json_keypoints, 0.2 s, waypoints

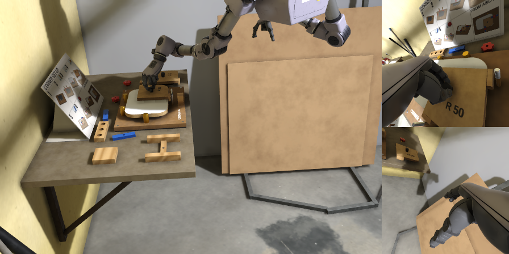R 384 -324 207, 0 -1 -100, 100 8 0, 96, tips 15 -12 123, 26 105 124, 5 106 126, -11 40 66, -27 38 59. L 557 321 75, -2 2 -100, 7 -100 -2, 13, tips 15 -32 124, 22 -60 125, 5 -61 125, -12 -43 56, -28 -40 51. Base. Camera -938 1358 876, 66 -56 -50, -67 -74 -5
{"right": {"points": [384.0, -323.2, 326.6, 326.5, -329.1, 206.5, 442.1, -319.4, 206.7], "thumb": [14.9, -12.0, 123.0], "index": [25.9, 105.3, 124.4], "middle": [5.0, 105.9, 125.6], "ring": [-11.3, 40.0, 65.7], "little": [-27.1, 37.8, 59.4]}, "left": {"points": [559.8, 318.6, 195.3, 558.2, 304.6, 75.0, 555.9, 337.6, 75.7], "thumb": [14.9, -32.3, 123.6], "index": [21.6, -60.3, 124.8], "middle": [5.0, -60.5, 125.2], "ring": [-11.8, -42.8, 55.7], "little": [-27.8, -40.4, 51.2]}, "base": [0.0, 0.0, 0.000]}

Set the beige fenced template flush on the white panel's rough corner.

{"right": {"points": [384.0, -323.1, 326.5, 326.5, -329.0, 206.4, 442.1, -319.2, 206.7], "thumb": [15.6, -12.5, 123.4], "index": [26.0, 105.0, 125.0], "middle": [5.0, 105.1, 125.7], "ring": [-11.4, 40.0, 65.8], "little": [-27.4, 37.7, 59.5]}, "left": {"points": [558.9, 323.6, 195.4, 556.8, 316.0, 75.2, 555.4, 335.9, 75.7], "thumb": [17.9, -58.0, 112.8], "index": [20.7, -46.6, 119.7], "middle": [5.0, -46.8, 118.9], "ring": [-11.7, -42.9, 55.6], "little": [-27.4, -39.7, 50.8]}}
